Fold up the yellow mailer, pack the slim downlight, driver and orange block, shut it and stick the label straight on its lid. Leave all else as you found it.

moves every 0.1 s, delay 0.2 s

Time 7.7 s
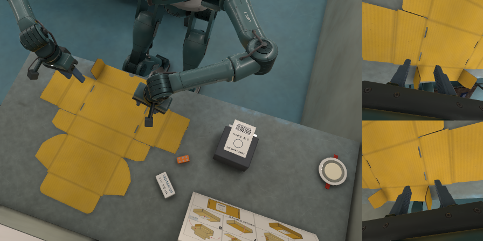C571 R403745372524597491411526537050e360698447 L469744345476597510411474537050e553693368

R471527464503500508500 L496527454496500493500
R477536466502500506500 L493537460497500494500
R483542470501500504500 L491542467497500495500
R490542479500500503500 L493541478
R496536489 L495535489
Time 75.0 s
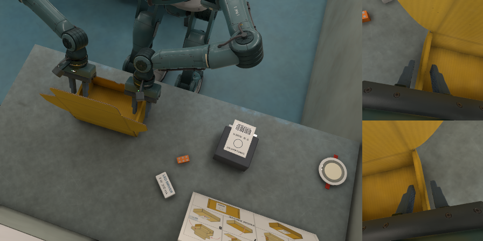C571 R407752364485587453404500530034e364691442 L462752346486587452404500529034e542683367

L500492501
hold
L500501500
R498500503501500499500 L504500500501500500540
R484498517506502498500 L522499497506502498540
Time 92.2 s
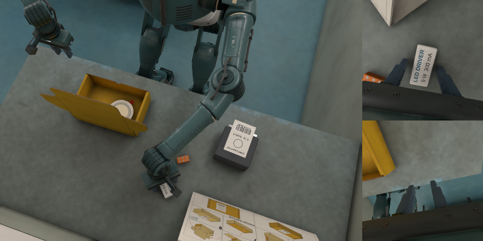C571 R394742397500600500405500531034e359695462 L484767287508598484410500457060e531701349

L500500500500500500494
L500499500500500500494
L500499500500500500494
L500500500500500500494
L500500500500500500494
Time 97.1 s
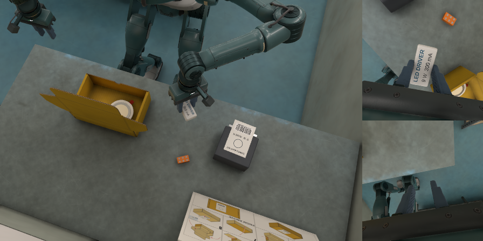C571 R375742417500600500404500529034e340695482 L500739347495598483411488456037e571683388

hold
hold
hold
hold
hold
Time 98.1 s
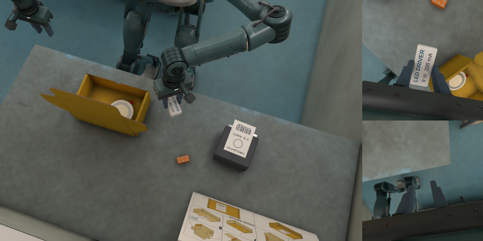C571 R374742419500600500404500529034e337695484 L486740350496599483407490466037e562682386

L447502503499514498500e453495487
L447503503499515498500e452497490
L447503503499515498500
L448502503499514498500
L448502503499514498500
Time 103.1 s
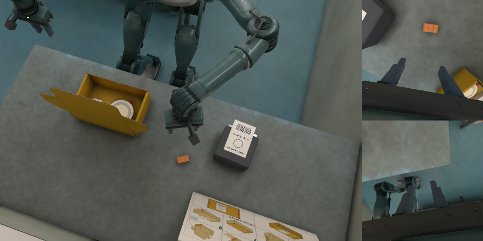C571 R374742419500600500404500529034e337695484 L499743326499600497401499487070e554686381

L500509467500496499500
L499504484500498500500
hold
hold
hold
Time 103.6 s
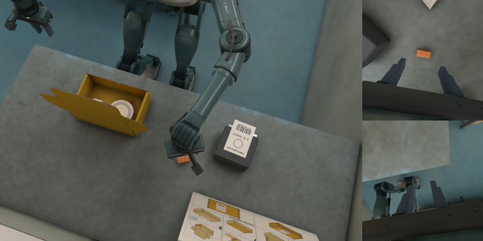C571 R374742419500600500404500529034e337695484 L499747309499600501402500479070e536692375

hold
L499517500
L499535500500499500500
L499543499500498500500
L499539499
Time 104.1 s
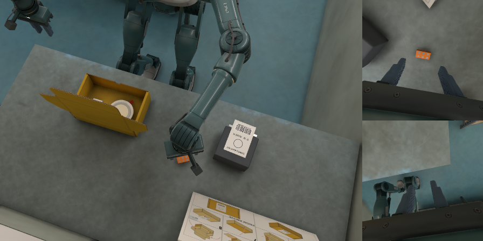C571 R374742419500600500404500529034e337695484 L499752309499600500402500480070e536693374

L499529500500499500500
L500518500
L500508500
hold
L499500500
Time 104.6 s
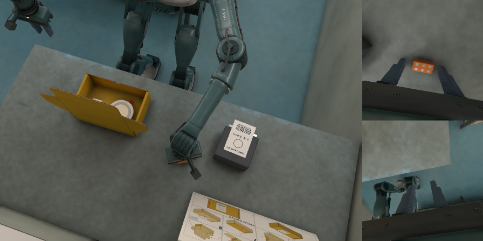C571 R374742419500600500404500529034e337695484 L499768309500600500403500477070e535702374

L499500500500500500494
hold
L500500500500500500494
hold
L500500500500500500494
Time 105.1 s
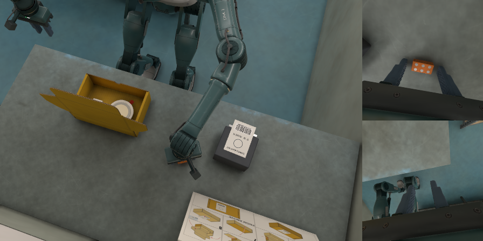C571 R374742419500600500404500529034e337695484 L498768309499600500403500477061e535702374

hold
L500500500500500500494
hold
L500500500500500500494
hold
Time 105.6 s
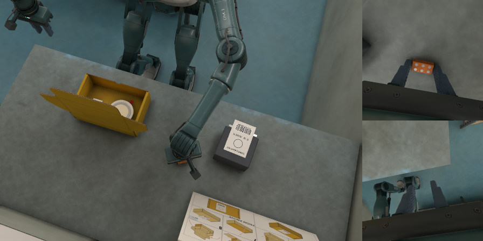C571 R374742419500600500404500529034e337695484 L498768309499600500403500477048e535702374

L500500500500500500494
hold
L500500500500500500494
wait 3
L500480504
L500460511e515474504
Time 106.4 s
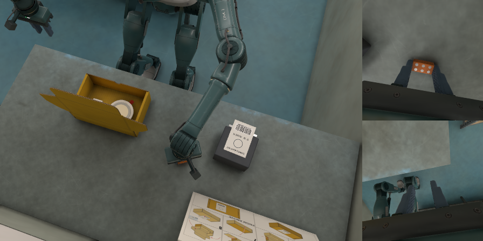C571 R374742419500600500404500529034e337695484 L498768309499600500403500477041e535702374

L500456523500503500500
L500465534500506500500
L500472540500506500500
L498474544501506500500
L493476545501506500500
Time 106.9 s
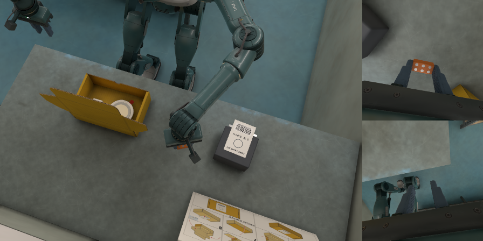C571 R374742419500600500404500529034e337695484 L498750320500600499401500483041e546691377

L487479543501506500500
L475487537501507500500
L463495530501508500500e485492496
L455501525501508500500e474492492
L453503522500508500500
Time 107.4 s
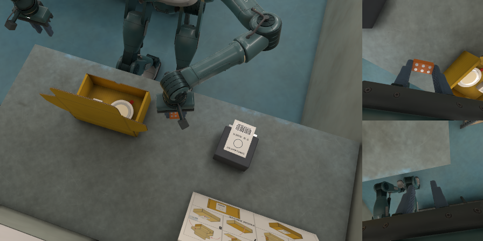C571 R374742419500600500404500529034e337695484 L490740342500600499400500495041e556685382

L453504521500507501500
L453504520500507501500
L453503520500507500500
L453503521500507500500
L453503521500507501500e460498498
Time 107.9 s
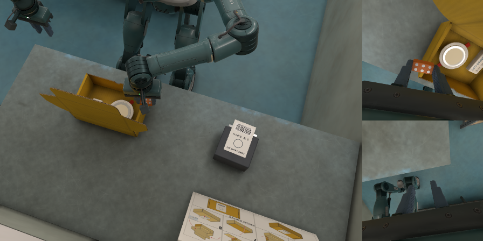C571 R374742419500600500404500529034e337695484 L465742354500600500400500509041e539683377

L454503520500507501500e459498500
L454503520500507500500e458500502
L453504521500507500500e457501505
L453504521500507500500e456504507
L457503519500507501500e460505508
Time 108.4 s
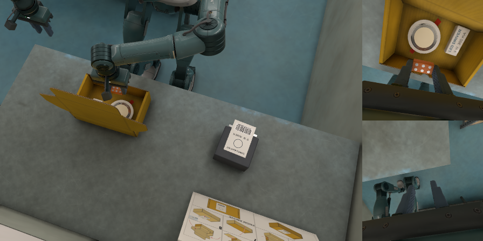C571 R374742419500600500404500529034e337695484 L440744365500600500402500522041e517682376

L474502512
L491501504
hold
hold
hold
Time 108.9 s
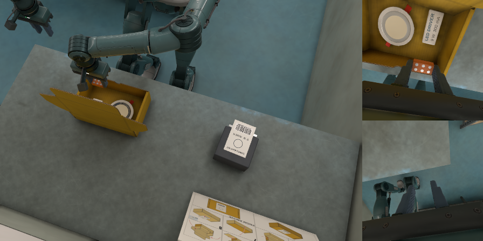C571 R374742419500600500404500529034e337695484 L426745371500600500404500529041e501684379

hold
L501499499
hold
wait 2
L500518499
L500535499
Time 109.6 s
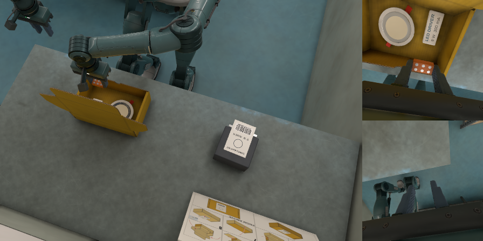C571 R374742419500600500404500529034e337695484 L426745371499600500404499529041e501684379

L500543500
L500540500
L500533500
L500524500500501500513
L500512500
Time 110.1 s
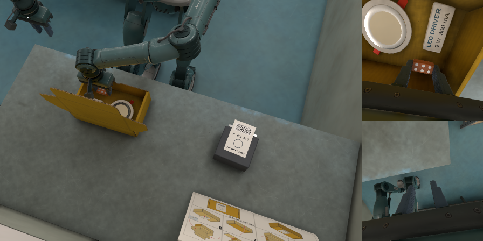C571 R374742419500600500404500529034e337695484 L426763371500600500404500529041e500692378

hold
hold
hold
hold
R501493489501507498500 L500477500499499500500
R503486478502514496500 L500455500
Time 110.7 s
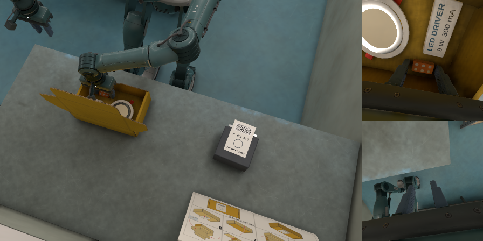C571 R374742419500600500404500529034e337695484 L426767371500600500405499530054e499696377

R504482474503517495500 L500446499500499500500
R503483474503517495500 L501448498500498500500
R503483474503517495500 L502451495499495502500e507474505
R503483474502517495500 L504456493499491504500e510476504
R503483474502517495500 L506458489498487505500
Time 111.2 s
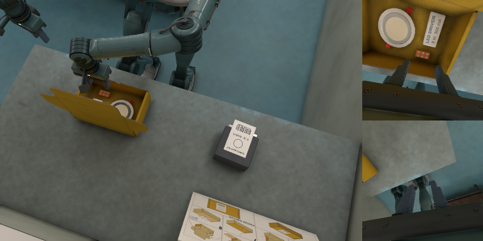C571 R375735409507600503414504550034e339691473 L426746370499600499404500528054e501685379

R503483473502517495506 L506459487497484506500
R504483473503517495500 L507459485497483506500
R504483474503517495500 L508459484497483506494
R503483474502517495500e509490482 L508459484497482506500
R503483474502517495500e510489482 L508459485497482506494
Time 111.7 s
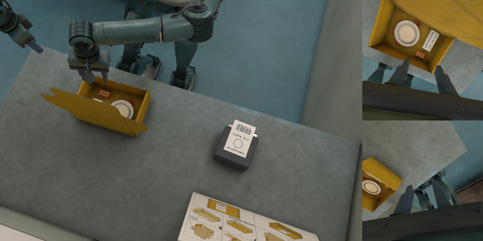C571 R377725393519598505437508578040e342686461 L429721364490599493401490501054e508674381

R503485474502517495500e510492482 L507459484497483506500
R504488475503517495500e510495483 L506462484497483506494
R505490475503517494500e511495482 L502471484497483506500
R505492474502517495500 L498479484496483507494
R506495473502517495500 L495486484496483506500
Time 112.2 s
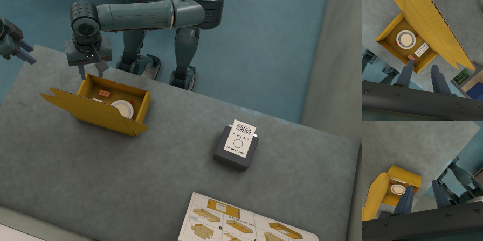C571 R379717379529596502466508594040e348682450 L433700355483597483407478470037e513664384

R507498473502517495500 L493489485497483506494
R507500473502517495500 L492492486497483506500
R508501474503517495500 L491494486496483506494
R509502474503517495500 L491495486496483506500
R508503474502516495500 L490496486497483507494
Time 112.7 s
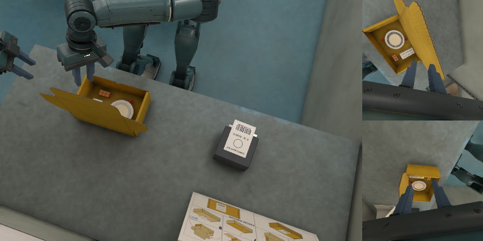C571 R382715365538592495499505600040e354681441 L430693347480593470425466444021e510661387

R507502474502517495500 L490497485497483507500
R507501476502516495500 L490497486496483506496
R504501485501510497500 L491497485496483506500
L491496486497483506497
R500500500 L490497486497483506500
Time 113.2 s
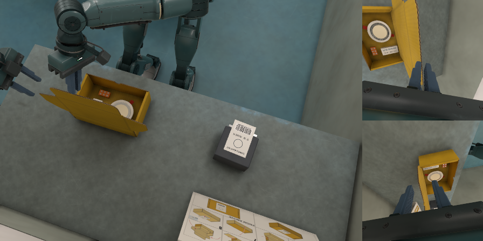C571 R386716351544589488528499596040e361682432 L424691339480589458451454426008e504661389

L491497487496484506500
L495498492497490504500
hold
hold
L500500500
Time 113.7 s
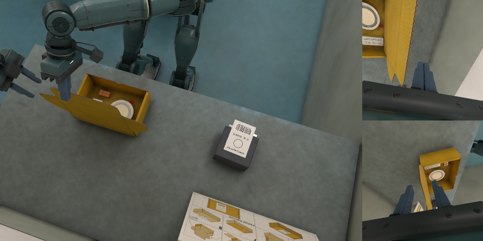C571 R386716351544589487529499596040e362682431 L421690333484585449475447419000e496662392

R501502500
R506513498
R512525496 L500500500
R515531496
R514529496
R508518498
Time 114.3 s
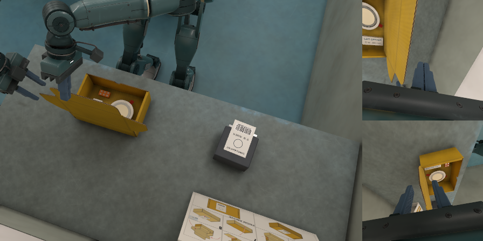C571 R388720350543589487529500596040e361685431 L421690333484585449475447419000e496662392

R503506499e501499499
hold
R500499500500500500460
hold
hold
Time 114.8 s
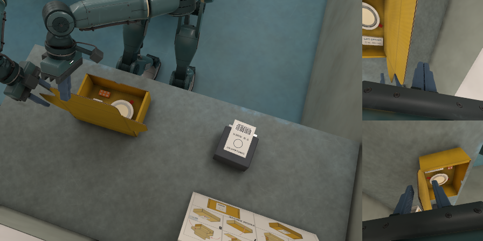C571 R393730349543589487529500596040e361687430 L421690333484585449475447419000e495662392

hold
hold
hold
hold
hold
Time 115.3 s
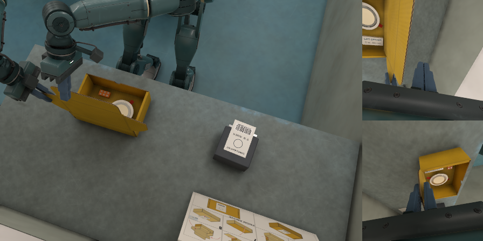C571 R393730349543589487529499596008e361687430 L421690333484585449475447419000e495662392

L500502500e501497501
L500515501
L501526504
L505521514
L508508523
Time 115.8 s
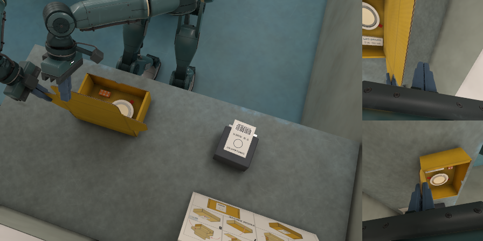C571 R393730349543589487529500596002e361687430 L421690333484585449475447419000e496661392

L508503525
L506506521
L504510518501500500500
L504515517
L503520515500500500500
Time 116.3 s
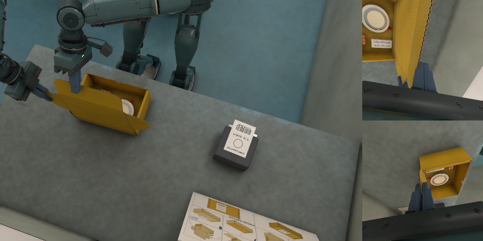C571 R393730349543589486528501596002e361687431 L424698343484584448475446420000e505658390

L503523512499500500500
L502526508499500500500
L501527504499500500500
L499528500498500500500
L499528498496500501500e498504498
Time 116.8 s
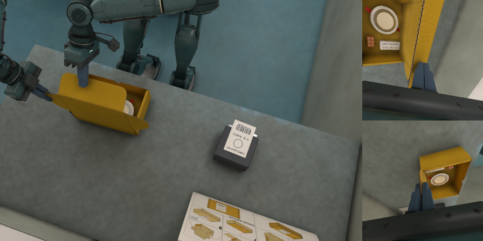C571 R393730349543589487529500596002e361687430 L426707351483583447476444421000e510657390

L498528496494500502500e497503499
L500524499494501502540
L511511515502502503500
L524496529511502504500
L535487525515503504500
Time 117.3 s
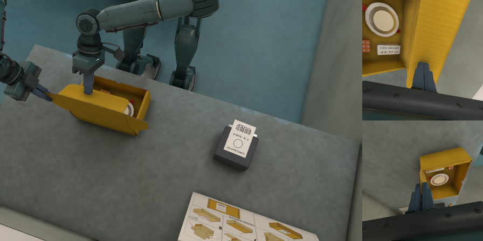C571 R393730349543589486529501596002e361687431 L426719350481578441478438425000e509659389

L539488511517503504500
L543491495517503504500
L545493484516503504500
L547494479515503504500e548521498
L546495477515503504500e541520501
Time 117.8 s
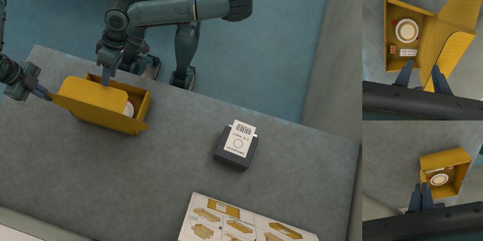C571 R393730349544589487529499596002e361687430 L444715359472588462478455413040e534661387

L541497473515503504500
L534499468516503504500
L525502461515503504500
L516505456514503504500
L510507457513503503500
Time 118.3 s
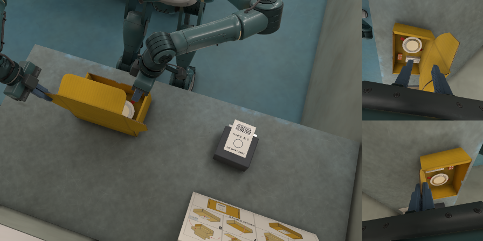C571 R393730349544589487529499596002e361687430 L466713346463592490475480405040e553673385

L508507460512502502500
L506504471508501502500
L503502487
L501500497500500500500
hold
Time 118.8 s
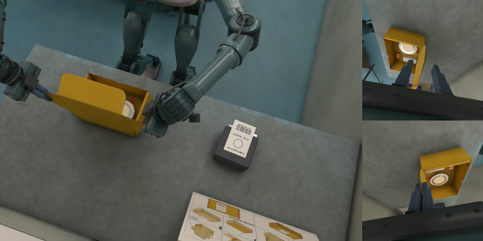C571 R393730349544589487529499596002e361687430 L472715325457589514471501404040e539681378

hold
L493513501
L487526503
L485532505
L486528505
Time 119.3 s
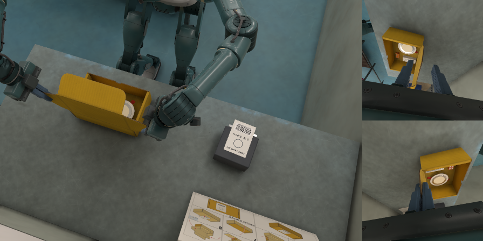C571 R393729349544589487529499596002e361687430 L471717325457589514470501404040e538682377

L491517503
L497506501
hold
L500500500500500500460
hold
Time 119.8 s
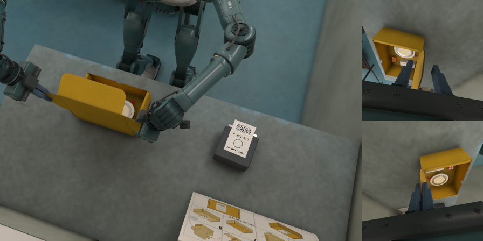C571 R393730349544589487529499596002e361687430 L466729326457589514471501404040e538687376

hold
hold
hold
hold
hold
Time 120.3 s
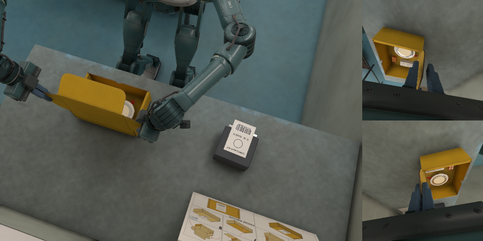C571 R393730349544589487529499596002e361687430 L466729326457589514471501404013e538687376

hold
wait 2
R500500501500501500500 L500500500500499500500
R501500503500508500500 L501500503500492501500e511494503
R502500506500515500500 L502500506499485501500
R503500507499518500500 L502500507499481501500
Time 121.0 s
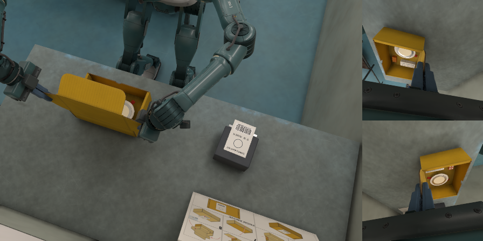C571 R393730349544589487530499595002e361687430 L466729326457589514471501404002e538687376

R504500507499519500500 L501500507500481501500
R504500507500519500500 L500500507500481501500
R504500506500519500500 L500500507499481501500
R505500506500519500500 L499500507499481501500
R505500505500519500500 L499499507500481501500
